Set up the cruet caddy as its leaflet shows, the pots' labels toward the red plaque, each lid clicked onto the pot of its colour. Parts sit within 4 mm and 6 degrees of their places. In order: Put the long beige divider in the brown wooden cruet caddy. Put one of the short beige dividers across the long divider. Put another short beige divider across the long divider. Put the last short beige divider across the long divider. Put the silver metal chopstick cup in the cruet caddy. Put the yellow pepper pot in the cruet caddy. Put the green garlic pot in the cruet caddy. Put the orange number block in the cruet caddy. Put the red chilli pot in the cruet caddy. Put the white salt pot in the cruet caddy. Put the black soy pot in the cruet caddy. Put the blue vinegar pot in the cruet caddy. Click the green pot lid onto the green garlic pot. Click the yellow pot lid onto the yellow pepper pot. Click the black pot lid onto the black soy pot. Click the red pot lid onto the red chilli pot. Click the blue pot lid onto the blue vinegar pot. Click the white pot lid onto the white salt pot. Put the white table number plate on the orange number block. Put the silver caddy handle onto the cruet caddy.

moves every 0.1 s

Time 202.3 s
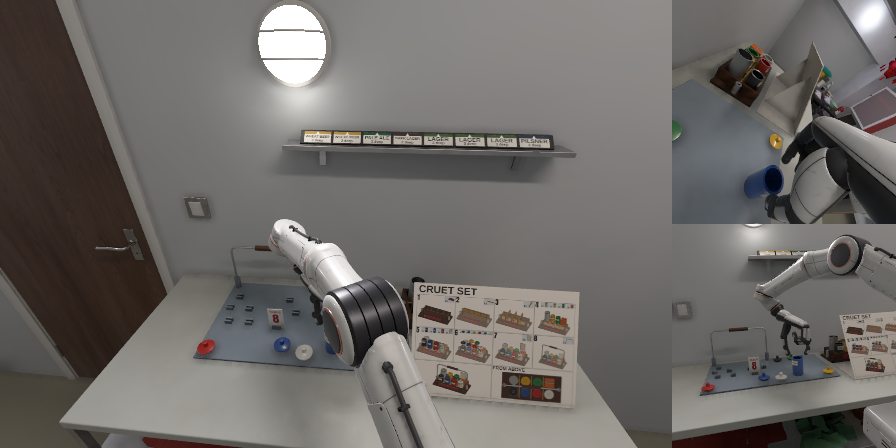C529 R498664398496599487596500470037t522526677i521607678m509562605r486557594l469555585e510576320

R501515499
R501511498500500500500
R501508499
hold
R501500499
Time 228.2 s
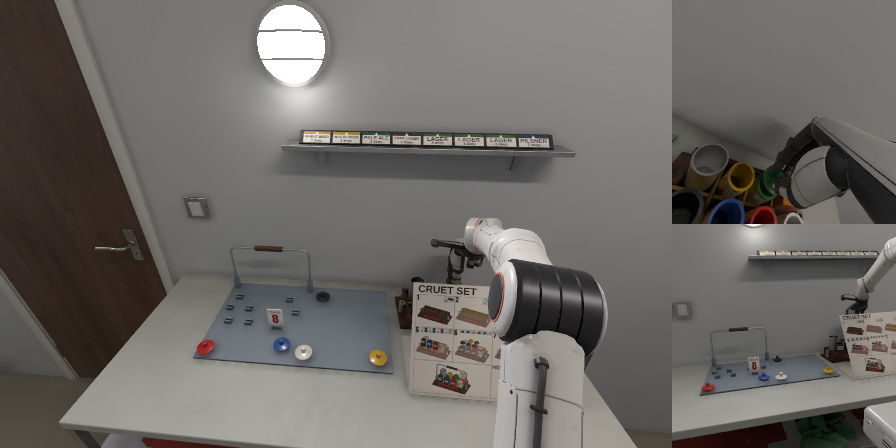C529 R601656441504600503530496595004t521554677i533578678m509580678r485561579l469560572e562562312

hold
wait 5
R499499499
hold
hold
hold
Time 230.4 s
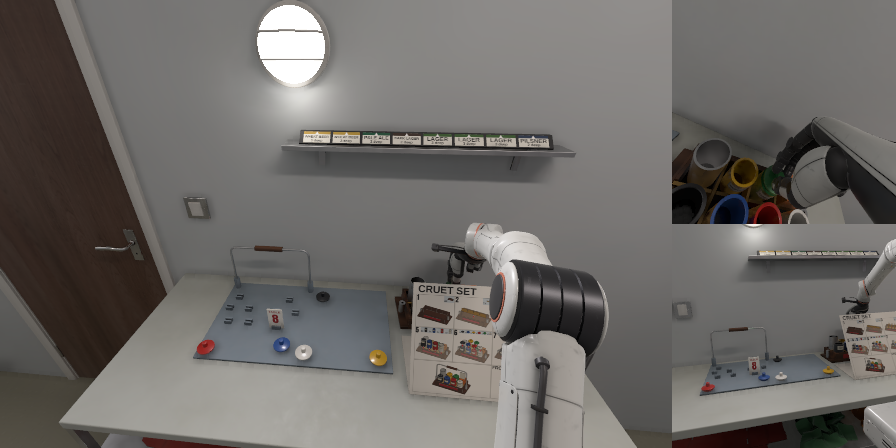C529 R601659440503600503530496595004t521554677i533578678m509580678r485561579l469560572e563562313

R500502499
R500503499
R499504499
R500505499
R500507499
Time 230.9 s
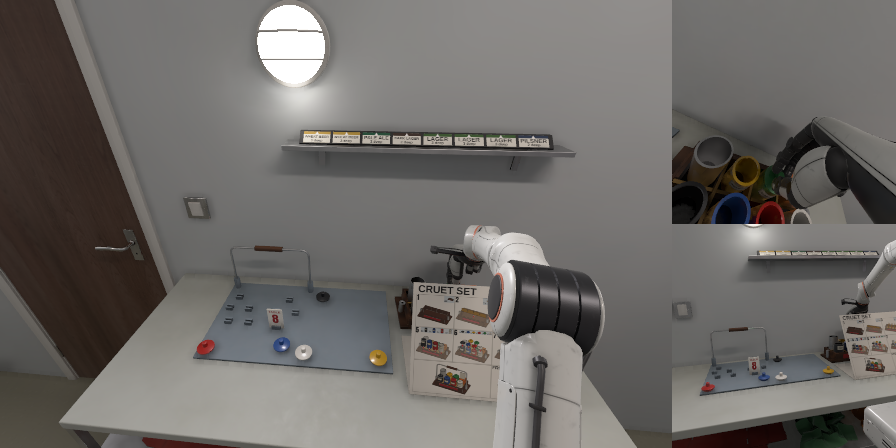C529 R602661440503600503530496595004t521554677i533578678m509580678r485561579l469560572e563563313

R500510499m499493497
R500514498t500511497i499495498
R500516498t500513496m499493497
R500517498t501515496
hold
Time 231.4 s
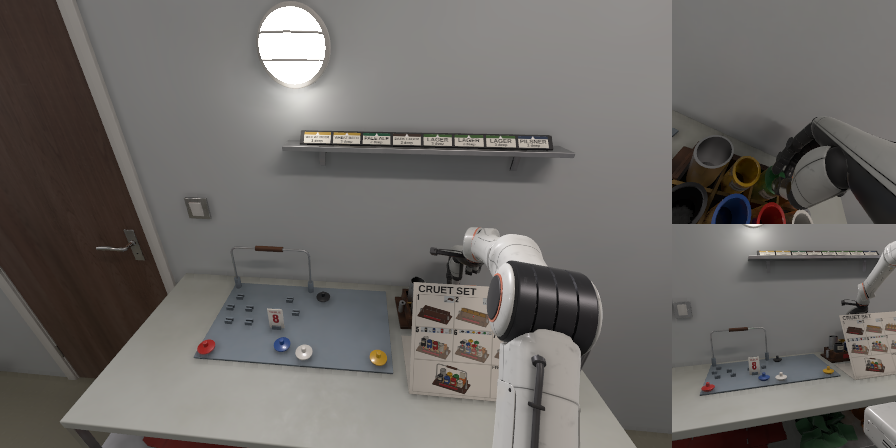C529 R602662441504600504530495595003t521553677i533577677m508579677r485561579l469560572e563564315

hold
R500510498500500499500
R500503498502500499500
R500499498502500499500
R501495498501500499500
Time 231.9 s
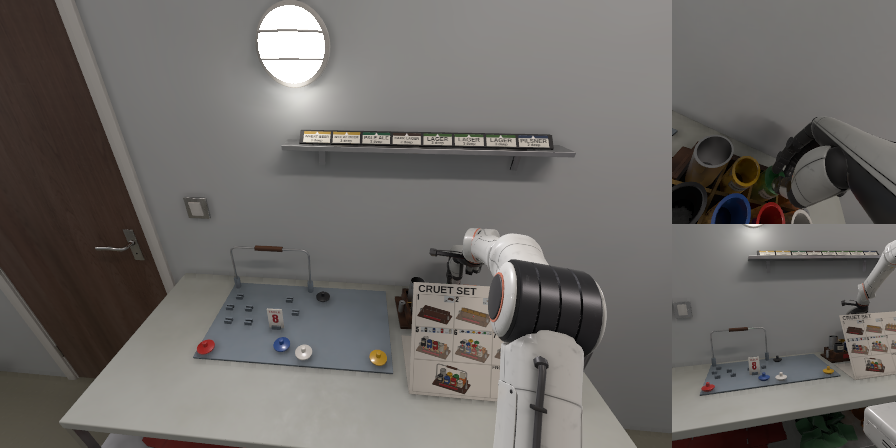C529 R602661440505600505530494595003t521554677i534578677m508579678r485561579l469560572e562562313

R500494499501500499500
R500494499t501510497i499496499m500495498
hold
hold
Rm500494497
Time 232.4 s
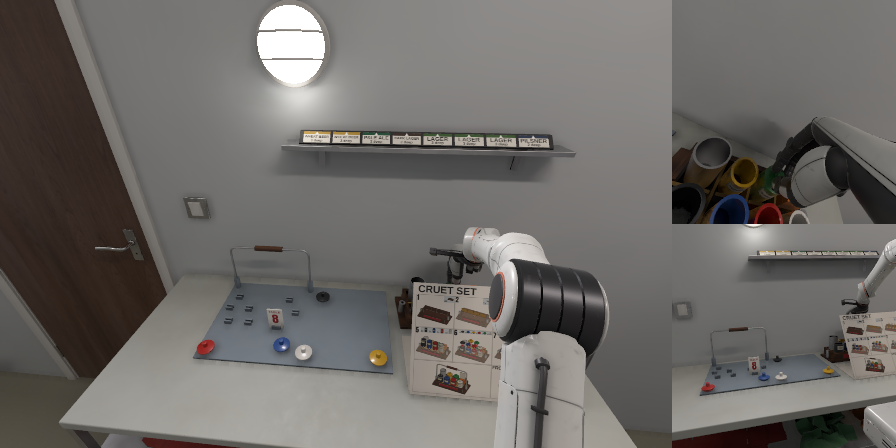C529 R602660440505600506530493595003t522554677i534579678m509580678r485561579l469560572e562561312

hold
hold
R501500499499497500500
R501501499499494500500
R500502499500495501500i499495498
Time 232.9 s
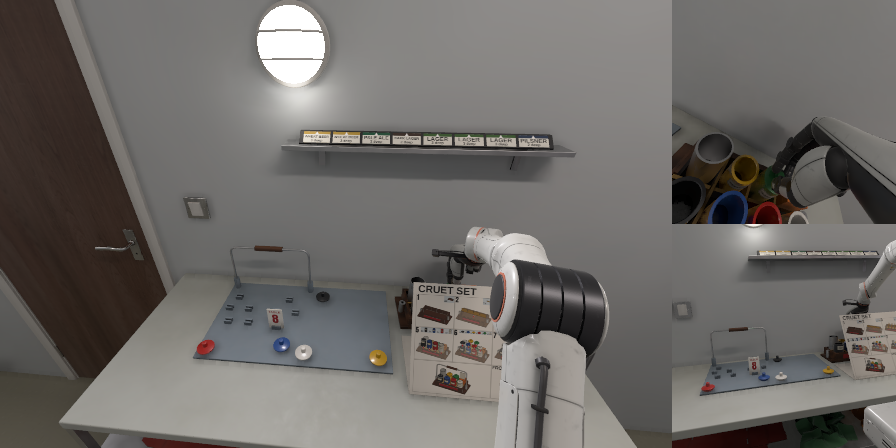C529 R602661440505600505524494597003t522554677i534579678m509580678r485561579l469560572e563562312

R500501499t500511496i499494498m500493497
Rt500513496
R500500498500500500500t500509497i499496499m500494498
hold
hold
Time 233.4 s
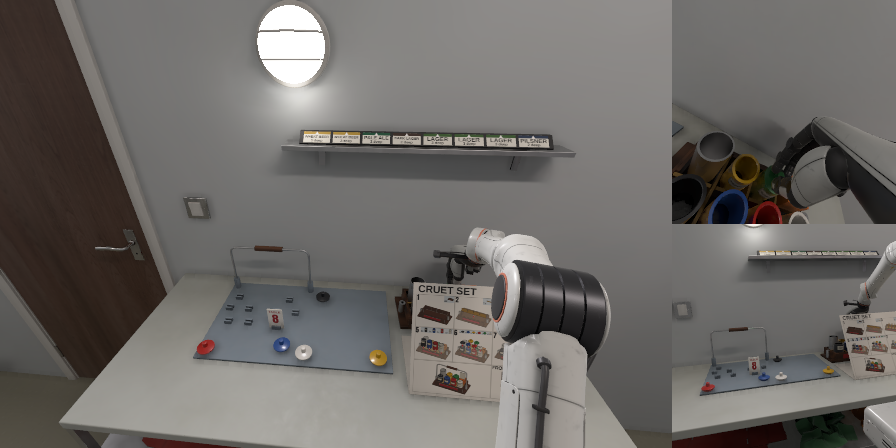C529 R602661440505600505523494597004t522553677i534578678m509580678r485561579l469560572e563562313

hold
Rt500505499i499498499m500497499
Rt500501500i500501500m500501500
Rt500499500
Rt500498500i500502500m500502500
Rt500497500i500502500m500502500
Rt500497500i500503500m500503500
Rt500494500i500508500m500507500r500498505l501498504
Ri499508500m500507500l500498504
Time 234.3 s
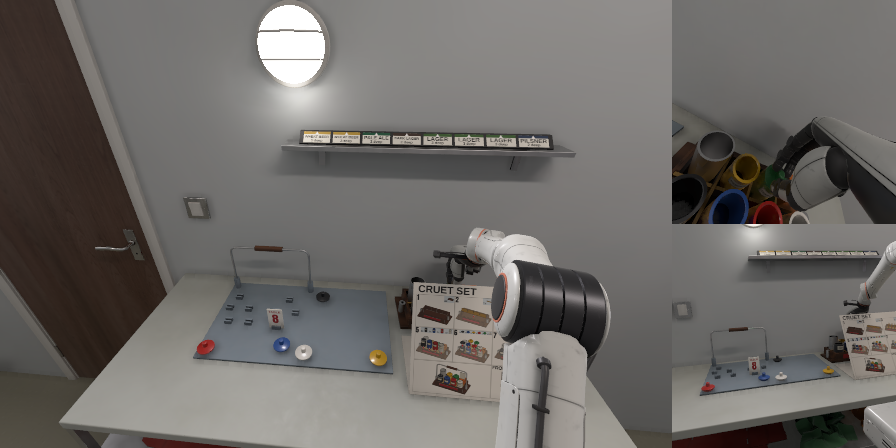C529 R602662440505600505523494597014t522549677i534584678m509585678r485560580l469559573e563563313

Rr500497510l501497508
Ri500501500m500500499r500499506l500499505
Ri500498500m500498500r500500505l500500504
Rm500498500r500500503l501500502
R500494499r500499504l501500502
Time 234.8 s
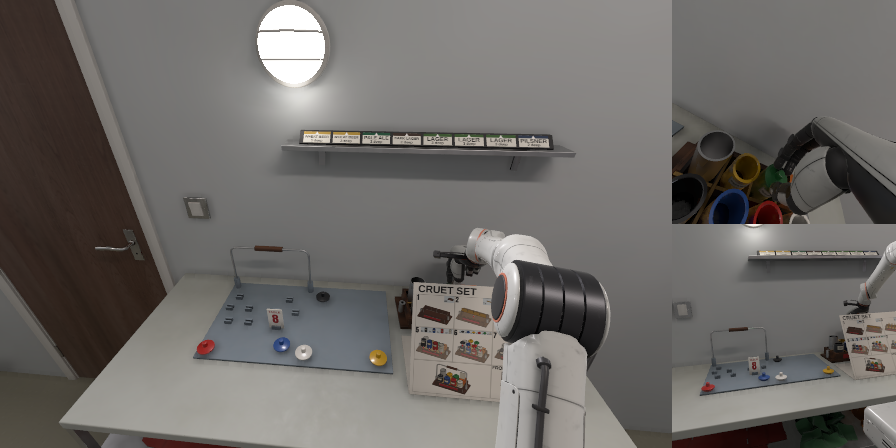C529 R602662440505600505523494597020t522546677i533587678m509588678r486558590l469557581e563563313

R500486499r500500503l501500502
R498478499500499500500r500499502l500500502
R494475497500498500500
R486475494500496500500l501499501
R478476491499494501500l501499501
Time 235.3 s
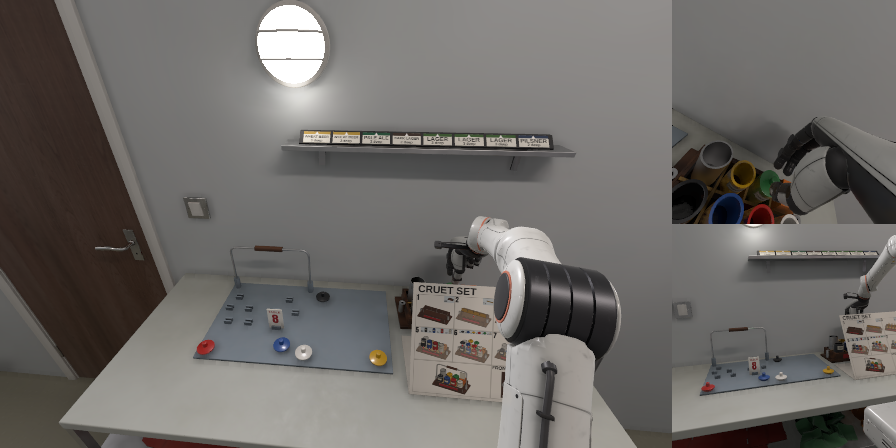C529 R599651439505600506520494598020t522546677i533587678m509588678r486557594l469556584e562559309

R469478489499491501500
R461483485499488501500
R456486483499487501500
R455488482498486501500
R453490482498485502500
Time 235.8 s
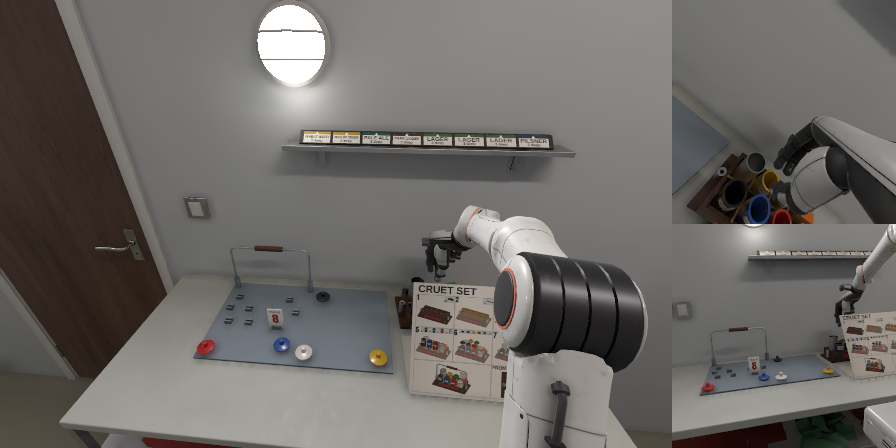C529 R578642431503600505499495600020t522546677i533587678m509588678r486557594l470556584e555550300

R452492482498485502500
R452493482498486502500
R453493481498486502500
R455495479498486502500
R456499477498487501500
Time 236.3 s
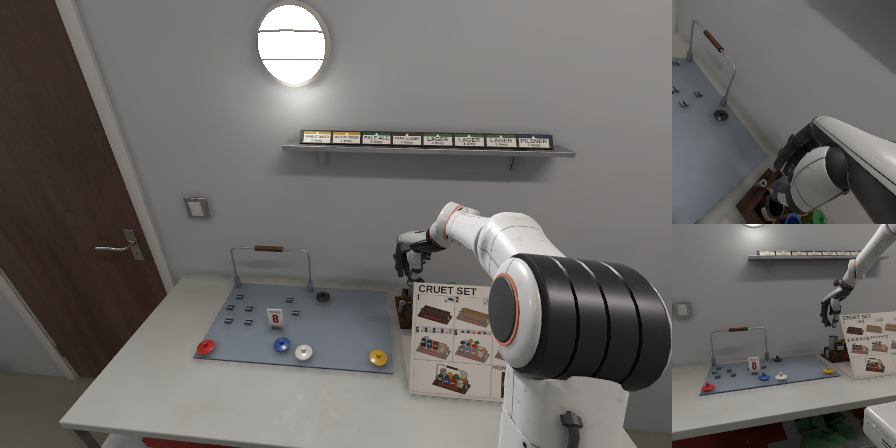C529 R553639421501600503472497596020t522546677i533587678m509588678r486557594l470556584e549545292

R460506475498488501500
R465512472498489501500
R472518470498492502500
R478524468498494502500
R483530466499496501500
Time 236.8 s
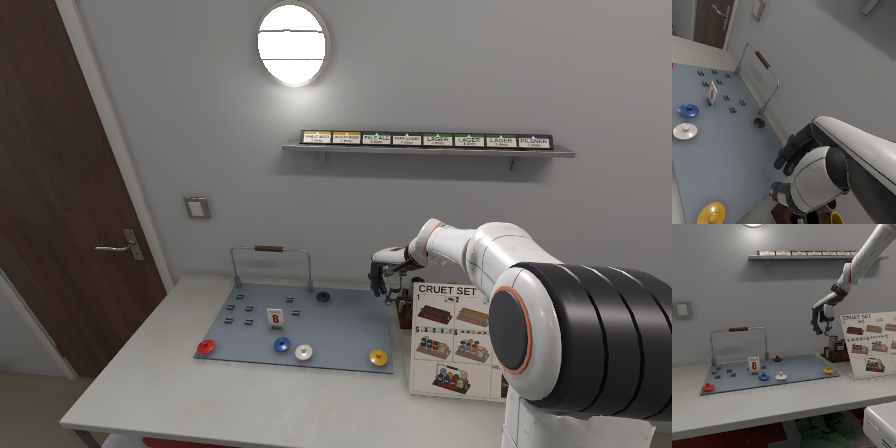C529 R535647406500600501456499590020t522546677i533587678m509588678r486557594l470556584e545541285

R490533466499497500500
R494534467
R497531471
R498526476
R499520481
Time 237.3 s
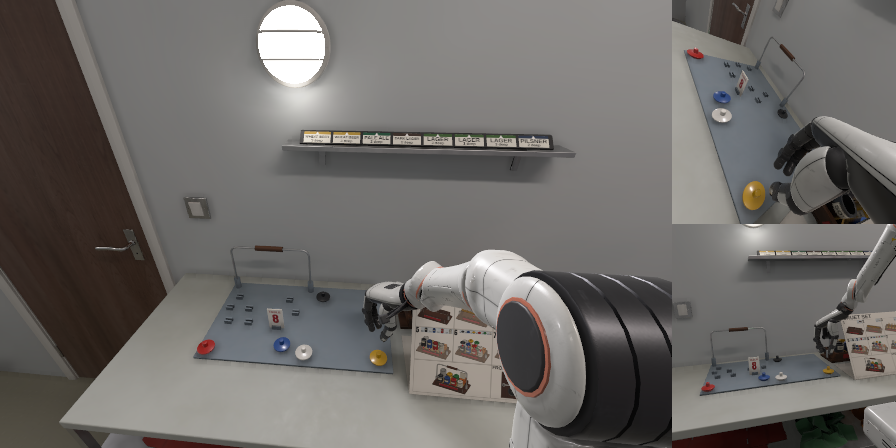C529 R531664391500600500453500589020t522546677i533587678m509587678r486557594l470556584e544540281

R500516487
R500512494
R500509498
R500506499
R501503499
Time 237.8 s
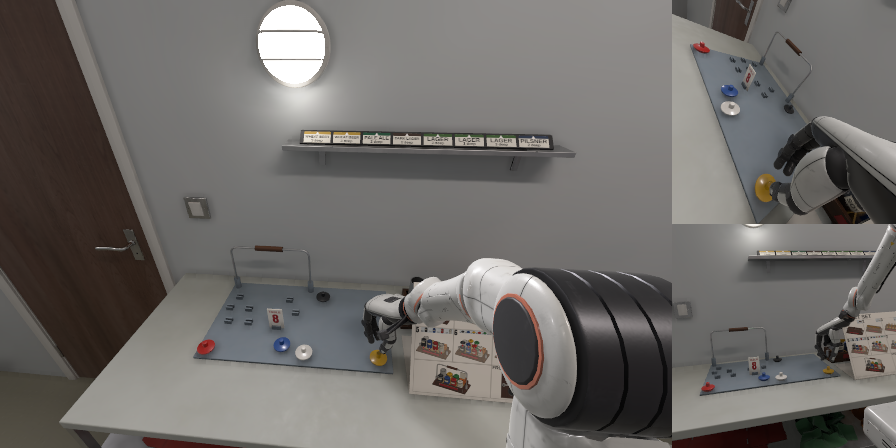C529 R531671388500600500453500588020t522546677i533587678m509587678r486557594l470556584e544540282

R501501499
hold
R500500499
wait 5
R501499499
hold
hold
hold
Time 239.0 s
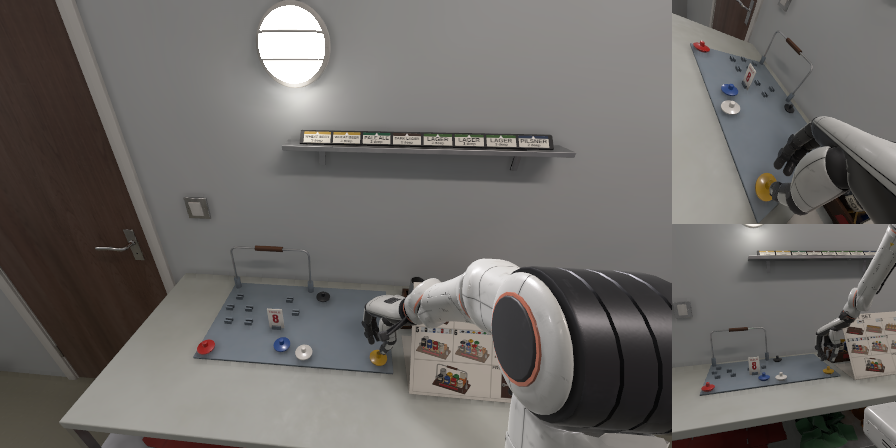C529 R531672388500600500453500588020t522546677i533587678m509587678r486557594l470556584e544540283

R502507498
R503514496
R502517496
R501514498
R500512499
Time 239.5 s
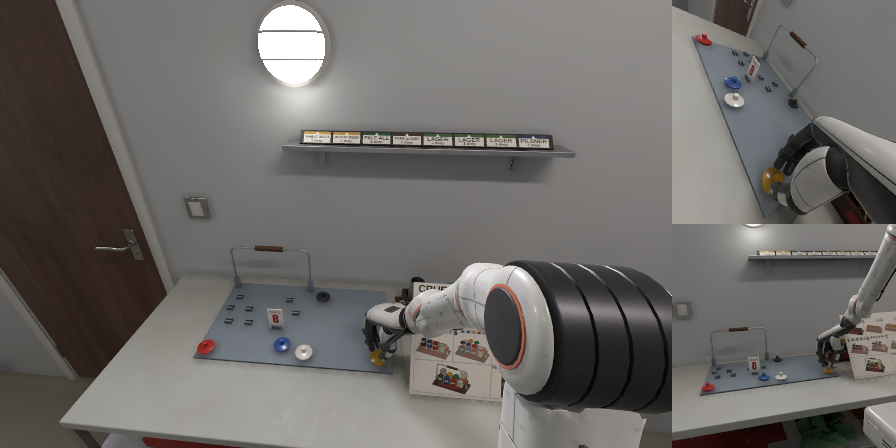C529 R532679387500600499453501588020t522546677i533587678m509587678r486557594l470556584e545542287

R500508500
hold
R501500499
hold
hold
Rt500504500i500497500m500497500
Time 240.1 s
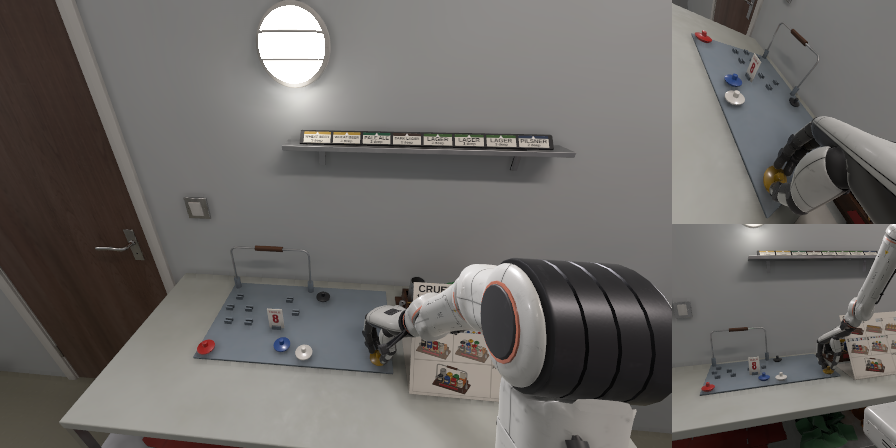C529 R532681387500600500453500588020t522546677i533587678m509587678r486557594l470556584e545543288

R500499499t500506500i500495500m500495500
Rt499506500i500495500m500495500
Rt499506500i500495500m500494500
Rt500506500i500495500m500495500
Rt500501500i500494500m500499500
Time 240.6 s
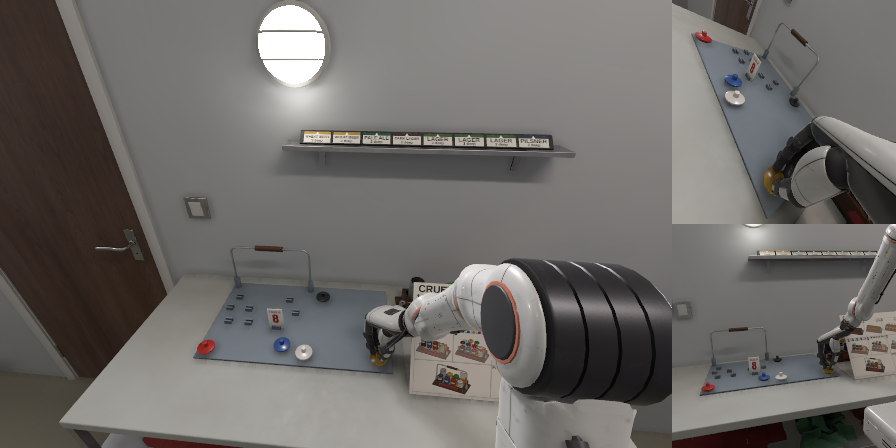C529 R532681387500600500453500588007t521552678i533580678m509581679r486557594l470556584e545543288

Rt500500499i500494500m500500499
Rt500506498i500498499m500496498
Rt501512497i499498499m500494498r500501498l500500498
Rt501515496i499498498m499493498r500500496l501500496
Ri499496498r500500496l501501496
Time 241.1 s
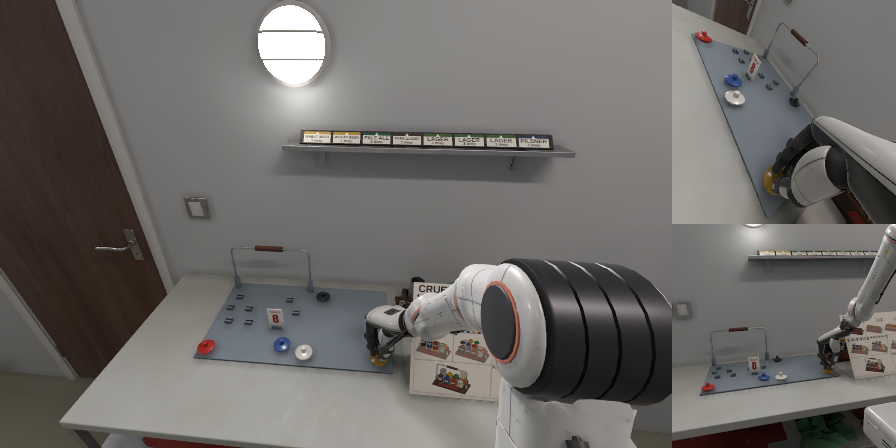C529 R532681387500600500453500588004t521554677i534578678m509581679r486557592l470556582e545543288

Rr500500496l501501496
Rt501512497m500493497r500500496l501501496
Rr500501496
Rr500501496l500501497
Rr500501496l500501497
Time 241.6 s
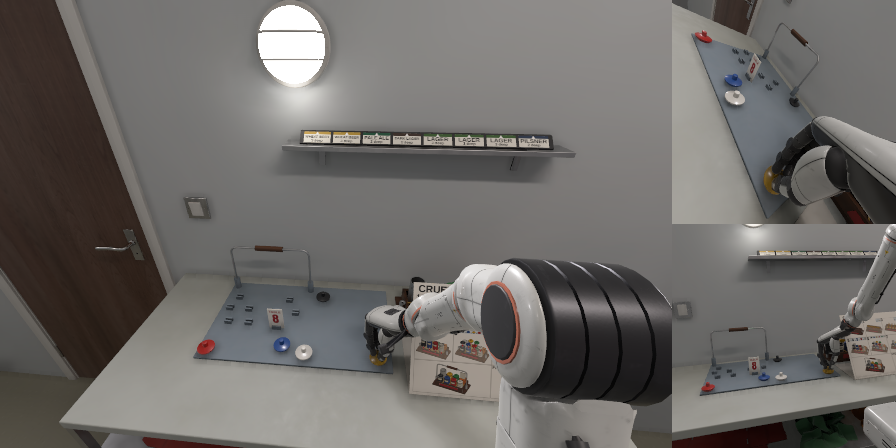C529 R532681387500600500453500588003t522555677i534578678m509581679r486557585l470557577e545543288

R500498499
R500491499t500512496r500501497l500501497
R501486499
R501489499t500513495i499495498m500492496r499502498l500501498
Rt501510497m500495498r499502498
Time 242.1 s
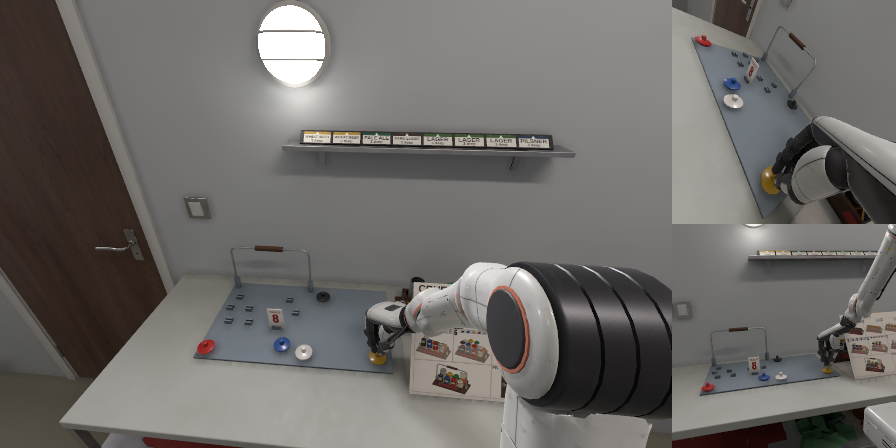C529 R532677387500600500453500588000t521562675i533576677m509576676r486559581l469559573e545542286

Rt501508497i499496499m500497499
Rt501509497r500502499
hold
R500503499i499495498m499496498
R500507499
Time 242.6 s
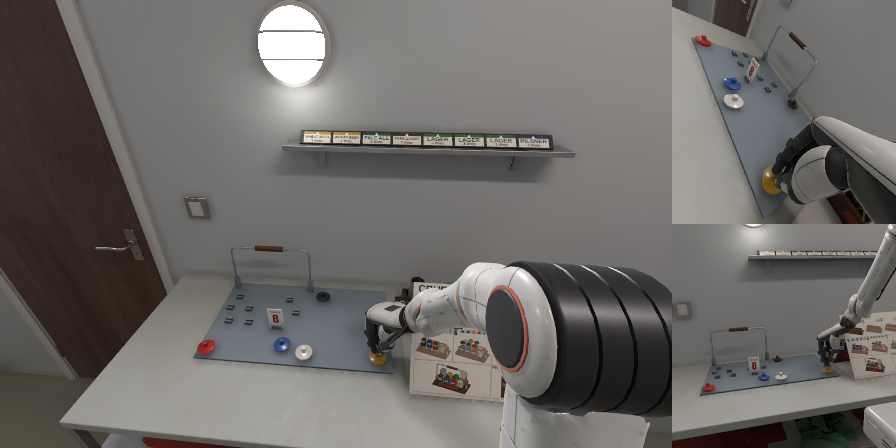C529 R532678387500600500453501588000t521562675i533575677m509575676r486561580l469559572e545542286

R500509499t501506498i499497499m500498499r499501498l500501499
R501507499t500499500i500501500m501502501
Rt500501500i500499500m500501501r500499502l501499502
R500505498i500499500r500498505l501498504
Rr500498505l501498505
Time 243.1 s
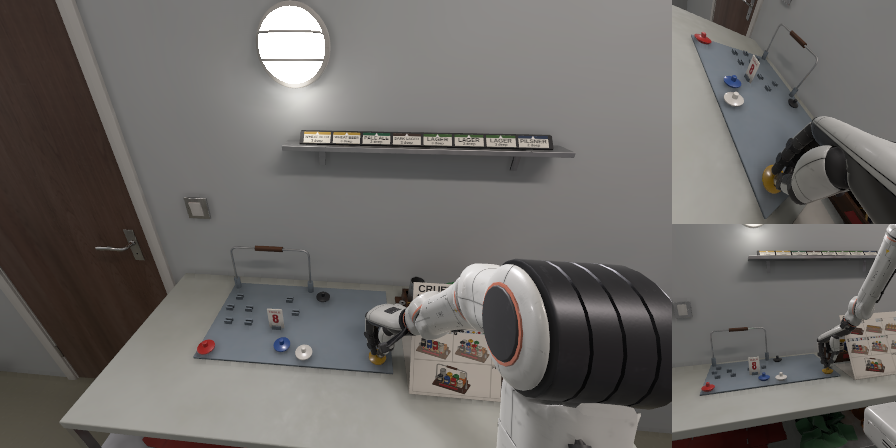C529 R532679387500600500453500588000t521561675i534575677m508575676r486560582l469558574e545542288

Rr500499504l501499504
Rt501502499
Rt501498500i500502500m501503501r500500503l501500502
Rt500490501i500508501m501508502r500500503l501498504
Rt500486502i501511501m501512502l501498505
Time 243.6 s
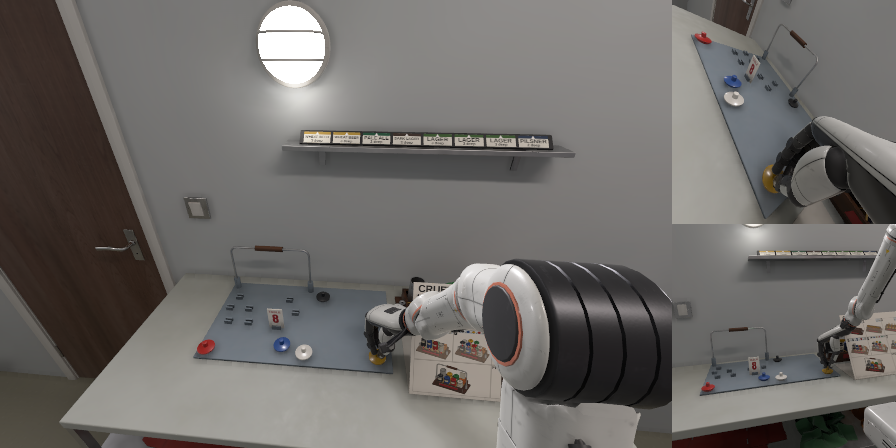C529 R532680387500600500453500588000t521556676i533577677m509576676r486559588l470556580e545542288

Rt500487501i501512501m500512502r500500503l501498504
Ri501512502m500513503r500500503l500500503
Ri500510501m500509502r500500503l500500502
Rl500500502
Ri500499500m500499500r500499502
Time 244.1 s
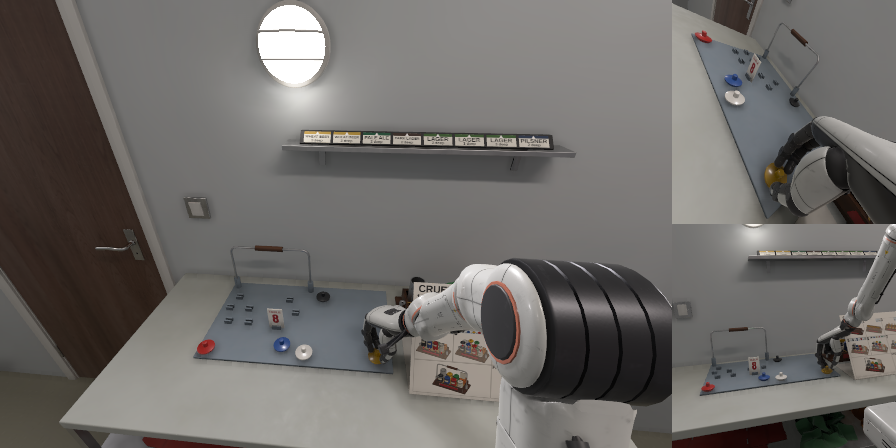C529 R532681387500600500453500588024t522546676i534591678m509591678r486559592l469555584e545543288

Ri500496500m500497499
hold
Rm500498500r500499501
hold
Rr500499501
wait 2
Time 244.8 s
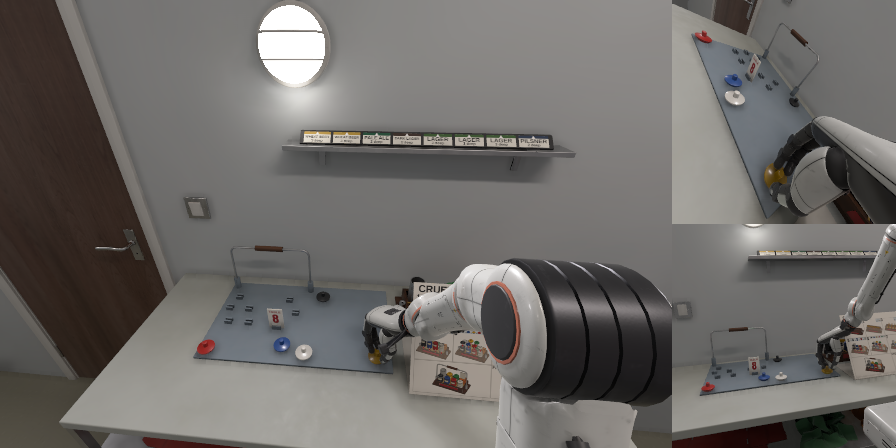C529 R532681387500600500453500588021t522545677i534587678m509587678r486557594l470555585e545543288

R500491500
R500482501
R500476501
R500474501
R500480501
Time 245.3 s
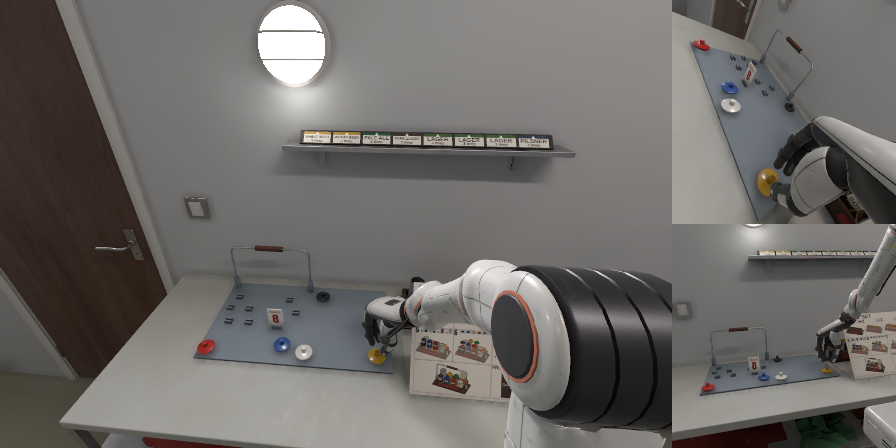C529 R532672387500600500453500588020t522545677i534587678m509587678r486557594l470555585e545540283

R500488502
R499499501
R500506500
R500507499
R500505499
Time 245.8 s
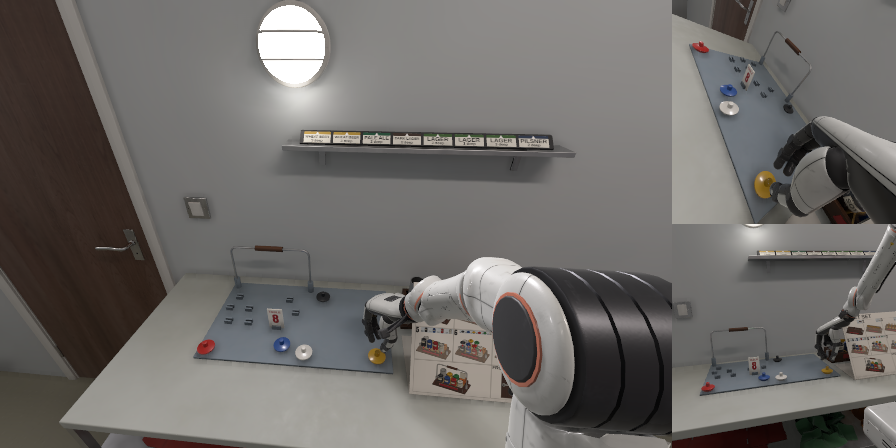C529 R531671388500600500453500588020t521545677i534587678m509587678r486557594l470555585e545540283

R500502499
R501501499
hold
hold
hold
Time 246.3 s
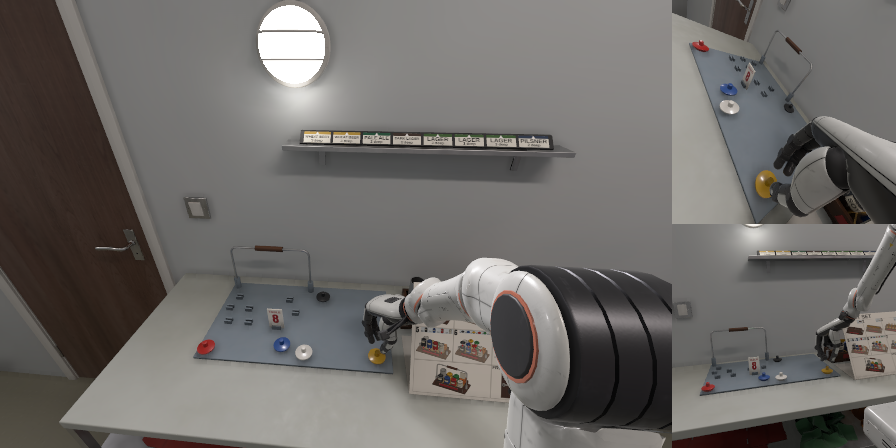C529 R531672388500600500453500588020t521545677i534587678m509587678r486557594l470555585e545541283

R499510498
R499521498
R499522499
R500515499
R500507499
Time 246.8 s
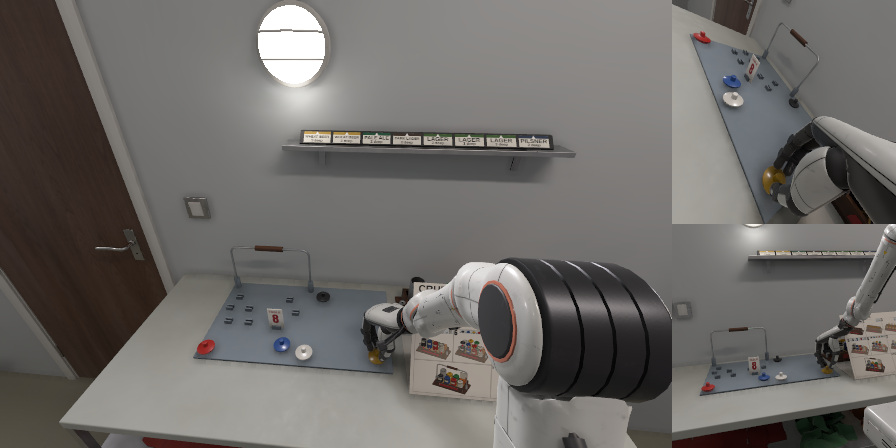C529 R531681388500600499453501588020t521545677i534587678m509587678r486557594l470555585e545543289

hold
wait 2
Rt500502500i500497500m500497500
Rt500505500i500495500m500495500
Ri500495500m500495500
Rt500504500i500495500m500494500
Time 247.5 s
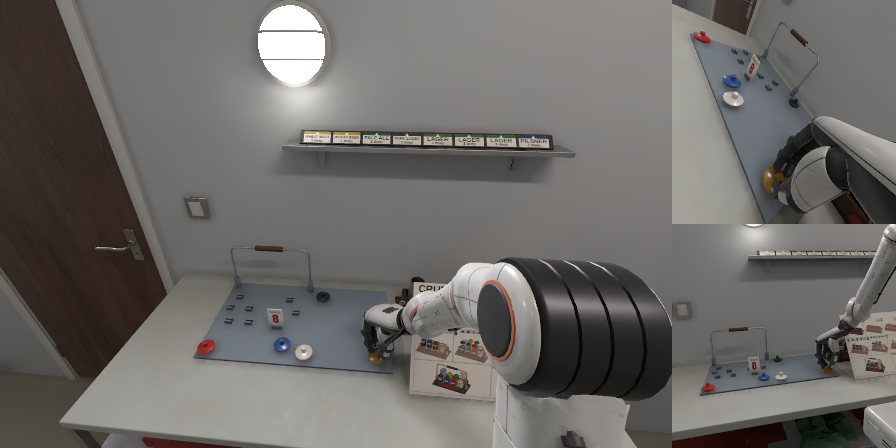C529 R531681388500600500453500588012t522549677i534583678m509583678r486557594l470555585e545543289

Rt500504500i500495500m500495500
Rt500504500i500495500m500494500
Rt500499500i500494500m500499499
Rt500501500i500498500m500498499
Rt500507498i499498499m500496498r500500499l501501499
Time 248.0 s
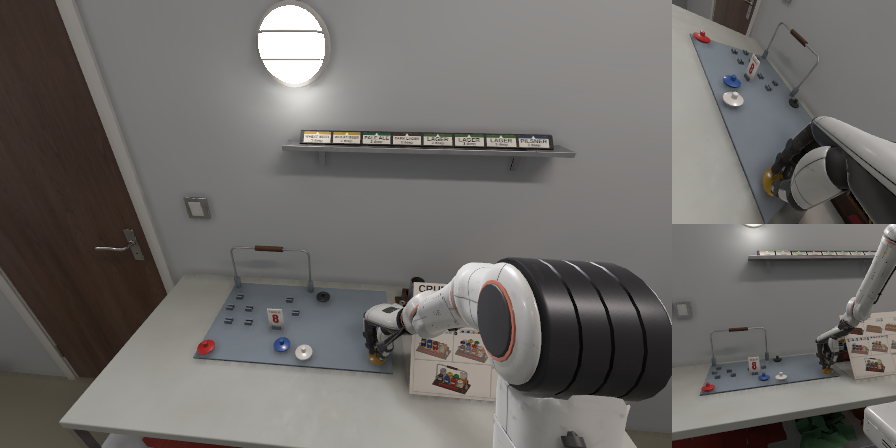C529 R531681388500600500453500588006t522550677i534576679m509579678r486557594l470555585e545543289

Rt501513496i499497498m500494498r500500496l501501496
Ri499497498m500495498
Ri499496498m500494498r500500496l501501496
Rt500510497r500500496l501501496
Rr500500496
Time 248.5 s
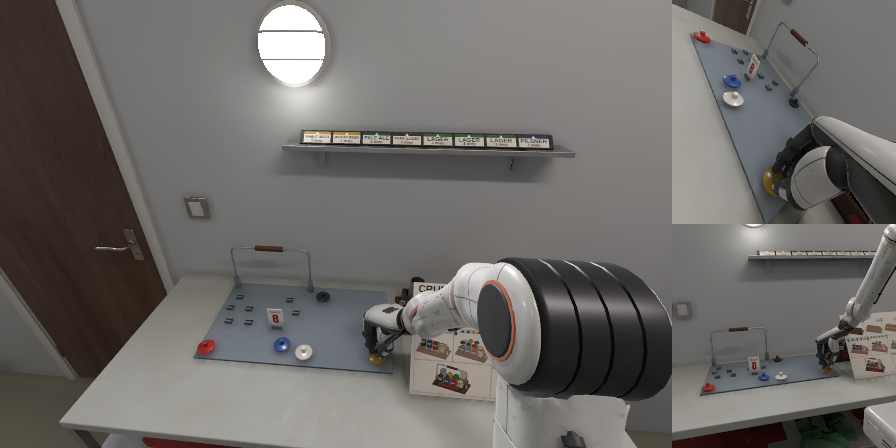C529 R531681388500600500453500588003t522553676i534577678m509578678r486557588l470557579e545543289

Rr500501496l500501497
Ri499495499m499494497r500501496l500501497
R501498499
R501491499t500511497r499501496l500501497
R500486499l500501497
